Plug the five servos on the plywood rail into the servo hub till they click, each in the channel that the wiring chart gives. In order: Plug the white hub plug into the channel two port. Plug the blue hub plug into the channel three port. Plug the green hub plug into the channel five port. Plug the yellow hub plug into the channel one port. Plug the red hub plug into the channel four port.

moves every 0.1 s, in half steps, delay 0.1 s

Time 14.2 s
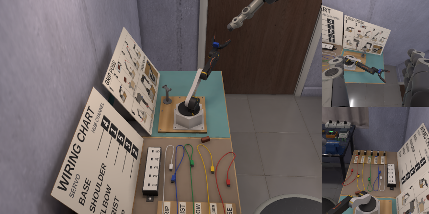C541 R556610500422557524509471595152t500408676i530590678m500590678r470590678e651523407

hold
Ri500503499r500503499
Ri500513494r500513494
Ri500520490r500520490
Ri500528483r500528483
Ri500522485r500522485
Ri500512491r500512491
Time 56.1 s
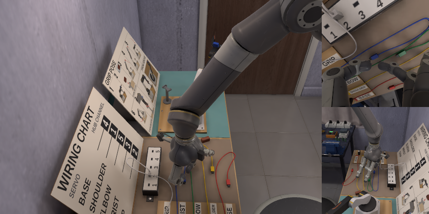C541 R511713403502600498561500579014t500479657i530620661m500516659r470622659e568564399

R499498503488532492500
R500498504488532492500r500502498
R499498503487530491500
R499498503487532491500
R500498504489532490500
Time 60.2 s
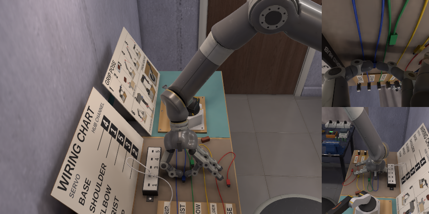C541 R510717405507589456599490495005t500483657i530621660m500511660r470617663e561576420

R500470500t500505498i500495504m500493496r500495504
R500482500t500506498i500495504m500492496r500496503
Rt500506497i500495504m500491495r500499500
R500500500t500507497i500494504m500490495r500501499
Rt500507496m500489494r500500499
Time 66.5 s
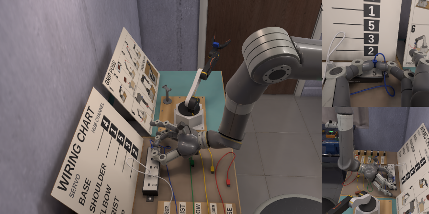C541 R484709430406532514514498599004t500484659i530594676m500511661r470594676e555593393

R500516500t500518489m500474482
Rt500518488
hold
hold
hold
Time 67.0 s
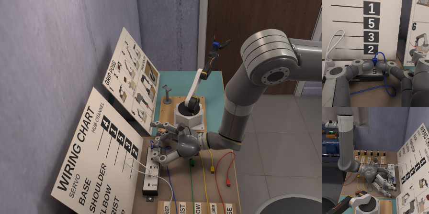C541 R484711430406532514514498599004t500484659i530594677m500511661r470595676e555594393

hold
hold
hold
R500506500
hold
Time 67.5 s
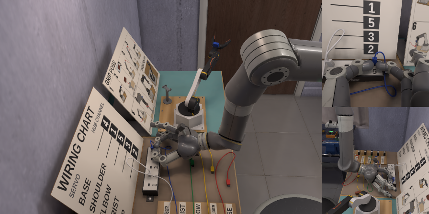C541 R484711430406532514514498599004t500484659i530594677m500511661r470595676e555594393

hold
hold
hold
R501506502500492500500
R503506501501486502500e493516510
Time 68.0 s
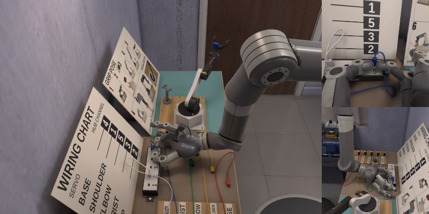C541 R484711430406532512512498599004t500484659i530594677m500511661r470595676e555594394

R503510501
R503512501
R502512499500500500500
hold
hold
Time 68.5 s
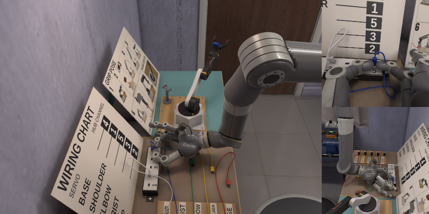C541 R484711430405530508508498600004t500484659i530594677m500511661r470595676e554596395

R501510502
R501512502
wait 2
Rt500517489m500475484r500499500
R502508499t500513492i500499500m500480488
Rt500511493m500484490
Rt500510494m500486492
Rt500509495m500488494
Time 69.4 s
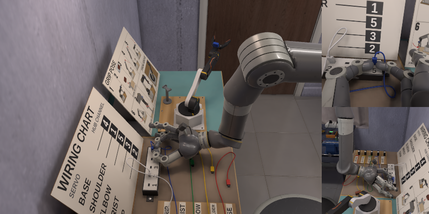C541 R484712430405530508508498600004t500484660i530593677m500511661r470594677e554597395

R500506500t500508495i500501500m500489494
Rt500507496m500490495
Rm500491495r500501500
Rt500506497m500492496
R500502500t500505497i500503498m500493497r500503499
R500500500i500507496m500494497r500507497
R500496500t500504497i500510495m500495497r500510495
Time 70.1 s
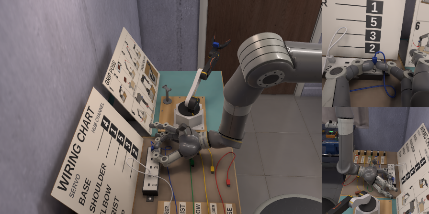C541 R484712430405531508508498600004t500484660i530596676m500511661r470596676e554596395

R500494500t500504498i500512494r500511494
Ri500511494m500496498r500511493
Ri500509494r500510494
Rt500503498i500507495r500508495
Ri500506496r500508494
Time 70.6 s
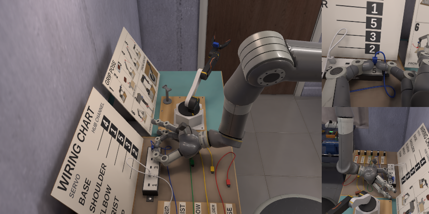C541 R484711430405531508508498600004t500484659i530611667m500511662r470608669e554596395

R502498504t500504498i500505496m500495497r500509493
R511482500t500505497i500501499m500492496r500506495
R521466493499502498500t500508495i500495504m500488493r500499501
R523470483492508493500t500507496i500492505m500490494r500492505
R521484479484516485500t500505497i500492505m500492496r500492505
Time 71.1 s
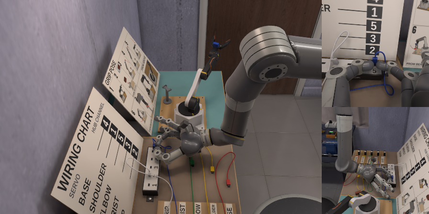C541 R487706429406532509509499600004t500484659i530614666m500511662r470613666e557588394

R518494481480520480500t500506496i500492505m500490495r500492505e529442476
R516498482479520479500t500507496i500492505m500489494r500492505
R516502482479520479500i500492505m500488493r500492504
R513502485478522481500t500508495i500492504m500487493r500492504
R511502486478522481500t500509495m500486492r500494503
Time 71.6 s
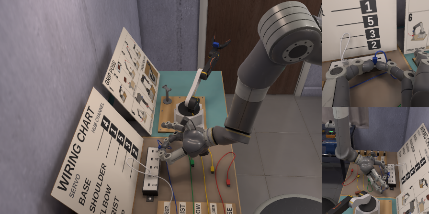C541 R492706424414549517527513595004t500484659i530602673m500511662r470601673e563576390

R513500485479520479500t500509494i500496502r500496502
R511500486479520479500i500497501
R512500488478520479500
R511502486478520479500
R511506486477522478500
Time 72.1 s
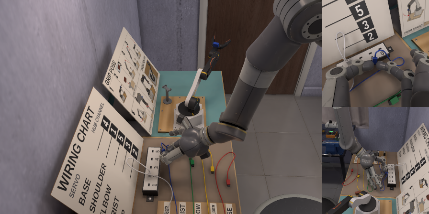C541 R496706421430569521550526583004t500484659i530595676m500511662r470596676e570563393

R513508485477522478500
R513508485476522480500
R513508485475522483500
R511508486475522483500
R511508486474522481500
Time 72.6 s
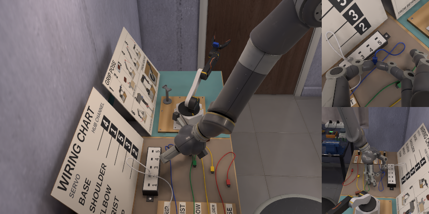C541 R499707417450585517570528565004t500484659i530595676m500511662r470596675e574558395

R511506486476522480500
R510504489477522482500
R509500487477522482500t500509495
R509500487477522482500t500509494
R510502489478520481500
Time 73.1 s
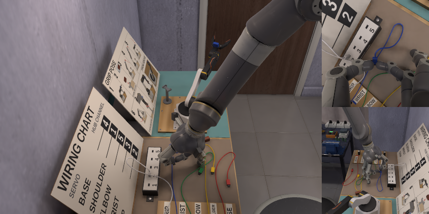C541 R503708413469595506587526542004t500484659i530595676m500511662r470595676e574557399

R510502489478520479500e490506526
R510502489478520479500
R510502489478520481500
R511502486478520481500
R511506486478520479500
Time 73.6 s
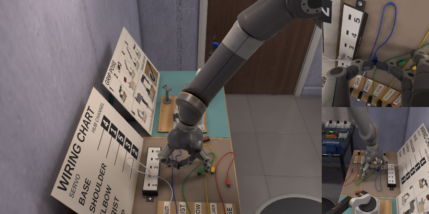C541 R506709409486599490597516519004t500484659i530595676m500511662r470595676e571560405

R510510489478520479500
R510512489478520479500
R510516489478520481500
R508524490479518483500
R506532493483516486500
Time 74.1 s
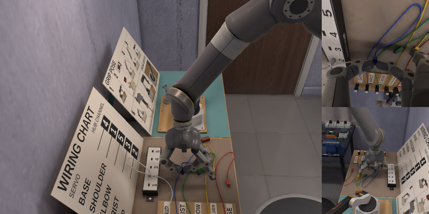C541 R509712405501596472600499498004t500484659i530595676m500511662r470595676e565567412

R503534497490508492500
R504532498t500507496m500489494
R505526498499500503500t500502499m500496498
R505522498t500499500m500501500
Rt500498500m500502500
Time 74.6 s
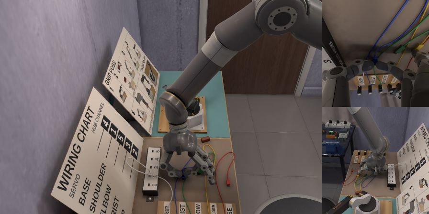C541 R509716404508594466599489493004t500484659i530598674m500511662r470595676e562573412

Rt500496500m500504500
Rt500495500m500505500
Rt500496499i500507497m500506499r500514493
Rt500498499i500515492m500504499r500520489
Rt500500499i500526483m500502499r500522486
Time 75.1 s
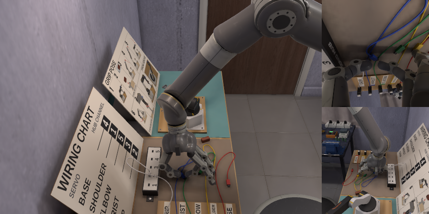C541 R509717404509594467599488493014t500479659i530602672m500517661r470602673e561574412

Ri500521484r500515489
R503500501i500516487r500510492
R500482504494502505500i500506495r500506495
R502470510489502500500i500500501r500504497
R502470514486500498500i500496504
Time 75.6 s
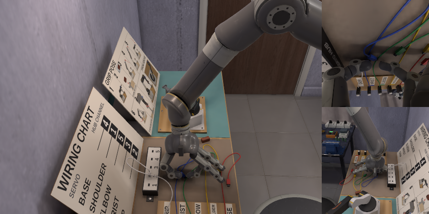C541 R510716404505593463599492493015t500480658i530628653m500518660r470623659e563571416

R501478513486500498500i500497503r500501499
R501488506
R501496502496500500500
hold
hold
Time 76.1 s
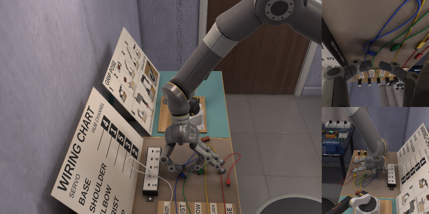C541 R511712406506589455599490493015t500480658i530625657m500518660r470624657e563571421

R497500503503484501500
R495498502505470502500
R495498502505464502500
R496500502505464502500
R496500502508464503500
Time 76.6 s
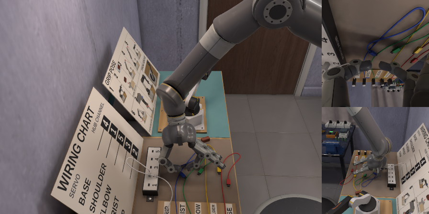C541 R510712407514591460599492515015t500480658i530625657m500518660r470624657e562574419

R495498502508464503500
R495498502505464502500
R496500502505464502500
R496500502505464502500
R496498500506464504500
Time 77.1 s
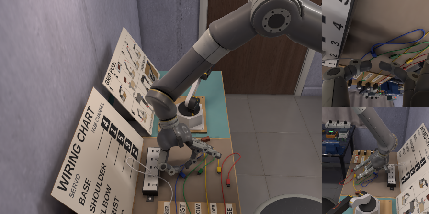C541 R509712408523593472588492547015t500480658i530625657m500518660r470624657e560576414

R496498500506466504500e497504488
R495498502505468502500
R497500503504480500500
hold
hold
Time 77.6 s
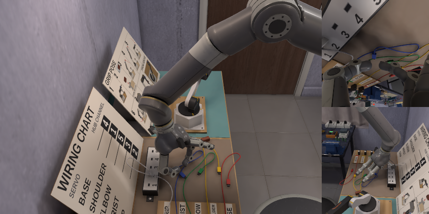C541 R508712408527595483573491568015t500480658i530625657m500518660r470624657e560577412

hold
R500512500503502497500
R503526501507502492500
R503530501507502492500
R500524500
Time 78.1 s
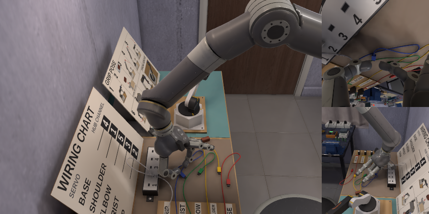C541 R508715408531594486573486567015t500480658i530625657m500518660r470624657e557582409

R500518500502500499500
R500514500
R500508500
hold
hold
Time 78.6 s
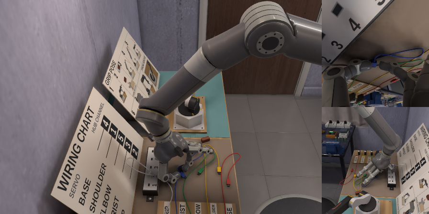C541 R508719408532594487573484567015t500480658i530625657m500518660r470624657e556585409

Rt500505500m500495500
hold
Rt500505500m500495500
Rt500504500m500494500
Rt500501500m500494500
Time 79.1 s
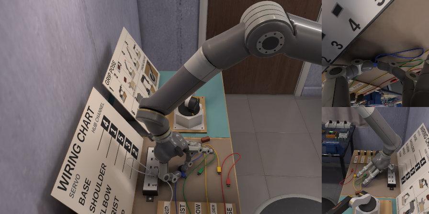C541 R508719409532594487573485566006t500484658i530625657m500514661r470624657e556585409

Rt500501498i500498501m500495497r500498502
R500496500t500502497i500496503m500495496r500495505
R500490500t500506497i500495504m500493496r500493506
R500482500i500492506m500492496
R502476499t500507497i500492506r500495504
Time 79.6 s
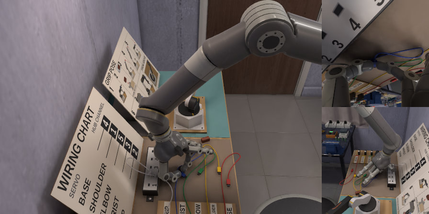C541 R508718408531594487573485566005t500484658i530621660m500511660r470620661e557584409

R500472500i500492506m500490495r500498501
R501472502t500507496i500492505m500489494r500499501
R501478502t500508496i500492505r500499501
Rt500508495i500492505m500488493r500499500
Rt500509495i500493504m500487493r500499501
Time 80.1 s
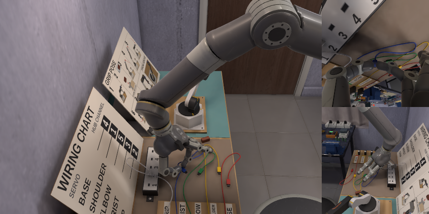C541 R508711408531594487573485567004t500484659i530608669m500512661r470611668e559579408

Ri500492504r500498501
Ri500492504r500494503
R497494503501498506500r500495503
R491484509505492520500i500495503r500494503
R488478512509488529500m500487492r500494503
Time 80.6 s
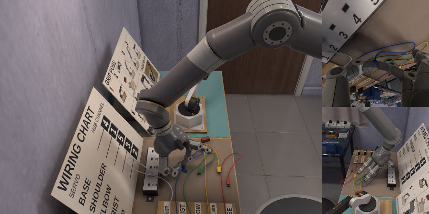C541 R507710409528595488573487567004t500485659i530598675m500512661r470605671e561575408

R489480514510486533500t500509494m500485491
R489484514510486533500t500511493m500483490r500495503
R489486514510486531500t500512492m500481488r500495502
R489488514511486530500t500513492i500501500m500480488r500497501
R488490512511486530500i500502499m500480487r500499500
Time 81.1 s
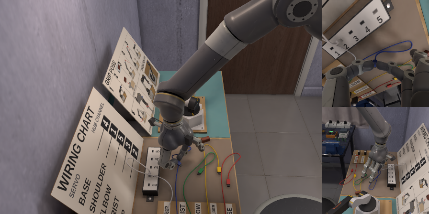C541 R504706413502600498566500575004t500485659i530595676m500512661r470598675e568564406

R490490511510486531500t500514491i500503499m500479486r500502499
R491490513510486533500i500503498m500478486r500503499
R489492514512486532500
R488494512511486530500t500515490m500477485
R488496512511486530500
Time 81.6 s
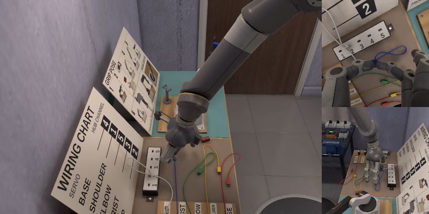C541 R500704417473596507553509584004t500485659i530598675m500512661r470599675e574556404

R489496514512486532500t500516489i500499501m500476484r500498500
R491496513514486531500
R489496514514486531500t500517489i500498501m500475483r500498501e496510482
R489498514512486532500e491516484
R489498514511486530500t500517488i500497501m500474482r500498501
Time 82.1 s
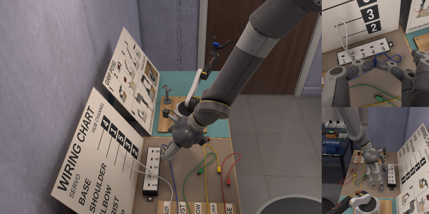C541 R496702421443581512536512593004t500485659i530597675m500512661r470597675e575556401

R487498515514488531500
R487498515514488531500
R488500517514488531500
R484500518514488531500
R484502518512488532500
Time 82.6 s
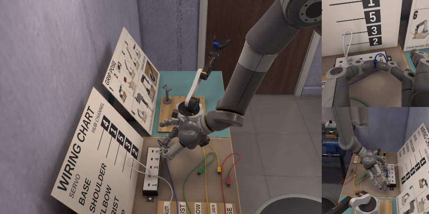C541 R492701425421561512521508597004t500485659i530595676m500512661r470595676e568565400

R484504518513488534500e458564508
R481508517512490532500
R477514517511490530500
R478520514510492522500
R483526510
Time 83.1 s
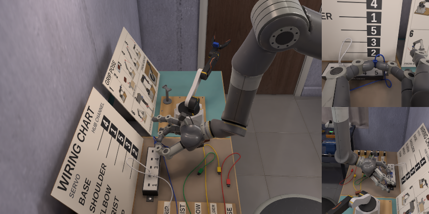C541 R486702429407536509509500600004t500485659i530595676m500512661r470595676e558582404

R489520505t500516489i500499501m500476485r500499501
R496510502t500513492i500497502m500480488r500497502
Rt500509494i500495502m500485492r500495502
Ri500498501m500486492r500498501
hold
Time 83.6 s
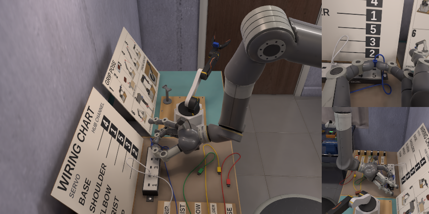C541 R484706430406533509509499600004t500485659i530592678m500512661r470592678e556586405

Ri500502499r500502499
hold
R500504500498498501500
R500510500497494503500
R501512502499492503500
R501510502
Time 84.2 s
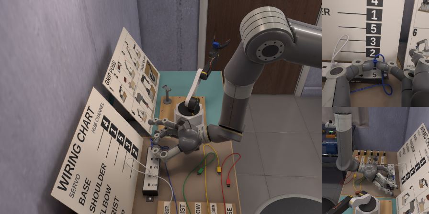C541 R484707430406532506506500600004t500485659i530593677m500512661r470593677e555588407

R500508500e497510497
R501508497e498508495
R500506500e498506496
Rt500510494i500501499m500485491r500501499
Rt500512493m500482490
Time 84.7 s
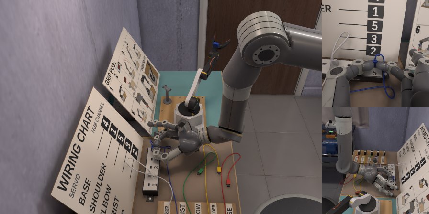C541 R484709430405532504505500600004t500485659i530593677m500512661r470593677e555590407

Rt500513492m500480488
Rt500515490m500478485r500501500
R500504500t500517489m500475483
R500506500t500518488m500474482
R500508500
